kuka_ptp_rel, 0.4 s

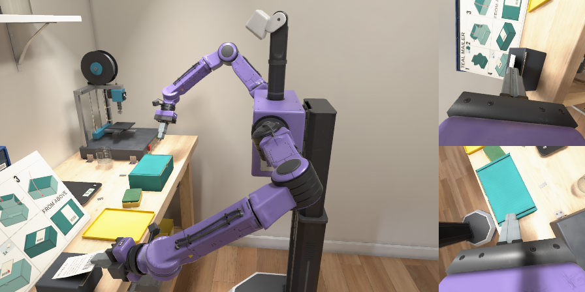R joints 144 22 8 96 32 -52 99, 559 -185 164, 14 56 -82, 97 -25 0, 0. L joints 67 105 85 94 25 -30 -11, 500 574 112, 91 -25 -33, -34 -1 -94, 0. Torso joints 784. Base. Camera 121 1158 670, 11 -92 -37, -99 -12 -1

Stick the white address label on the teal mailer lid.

R: PTP_REL {A1 -0.12, A2 -0.06, A3 0.04, A4 -0.14, A5 0.02, A6 -0.05, A7 0.06}
L: PTP_REL {A1 -5.73, A2 2.56, A3 10.06, A4 8.35, A5 -6.24, A6 7.77, A7 5.37}
L: GRIP(0.5)
